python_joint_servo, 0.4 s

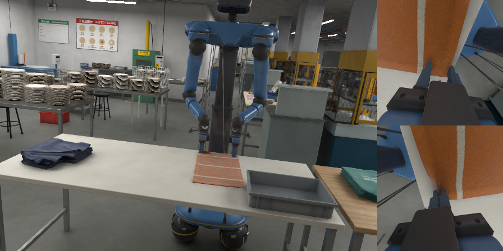R joints -30 -19 96 0 -76 -64, 269 -108 15, 0 0 -100, 100 7 0, 7. L joints -31 -21 98 0 -77 -56, 257 113 20, 0 0 -100, -100 -6 -1, 42. Torso joints 839. Base. Camera 2190 28 687, -96 -12 -25, -14 99 8
right.servo_j([-0.515, -0.332, 1.668, 0.000, -1.333, -1.123])
right.gripper.move(0.007)
left.servo_j([-0.532, -0.369, 1.709, -0.007, -1.338, -0.972])
left.gripper.move(0.042)
torso.move(0.839)
base.move(0.000, 0.000, 0.000)

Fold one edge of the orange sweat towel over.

right.servo_j([-0.513, -0.330, 1.660, 0.001, -1.331, -1.126])
left.servo_j([-0.532, -0.367, 1.697, -0.006, -1.330, -0.973])
left.gripper.move(0.037)
